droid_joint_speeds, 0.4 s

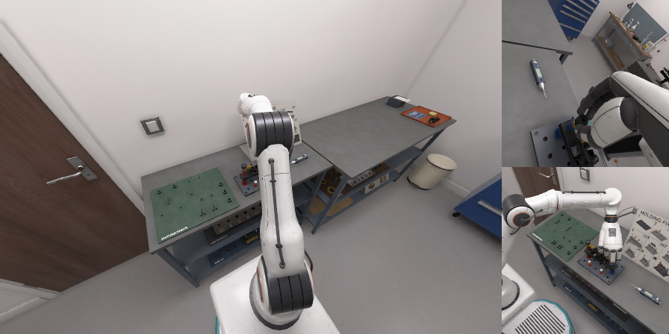R joints 20 37 74 -68 112 87, 570 -318 161, -4 1 -100, -75 -66 2, 19, tips 21 47 176, 33 87 177, 8 87 177, -15 61 80, -32 60 72. Torso joints 525. Base. Head -28 45. Camera 14 117 745, 63 -34 -70, -47 -88 0

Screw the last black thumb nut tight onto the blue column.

[0.18, 0.51, -0.86, -0.39, 1.36, -0.03, 0.97, 0.000, 0.000, 0.000, 0.000, 0.000, 0.000, 0.000, 0.000, 0.000, 0.000, 0.000, 0.000, 0.000, 0.000, 0.000, 0.000, 0.000, 0.000, 0.000, 0.00, 0.00]
